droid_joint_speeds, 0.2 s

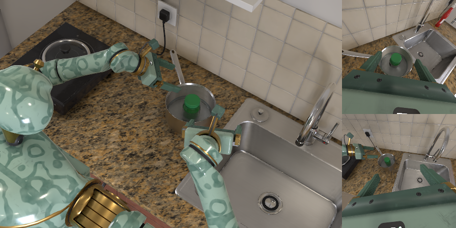R joints 23 78 20 140 110 -94 -127, 396 -317 407, 79 23 -57, 37 -92 13, 110. L joints 63 12 -55 85 -154 66 -5, 610 -53 226, 58 -59 -56, -71 -71 1, 90. Torso joints 428. Camera -279 -588 1391, 52 31 -80, 57 -82 5

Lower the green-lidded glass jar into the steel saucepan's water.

done
